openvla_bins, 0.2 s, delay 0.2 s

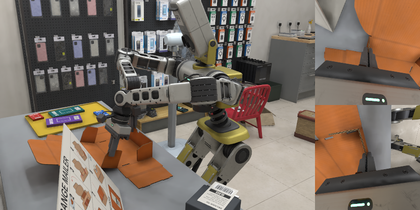R -109 105 1282, -2 94 33, 85 -16 51, 2. L -170 175 1058, -27 95 17, -53 -29 79, 2. Base. Camera 602, 1 -94 -34

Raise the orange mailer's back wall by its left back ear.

128 128 128 128 128 128 0 127 128 128 127 127 128 173 128 128 128
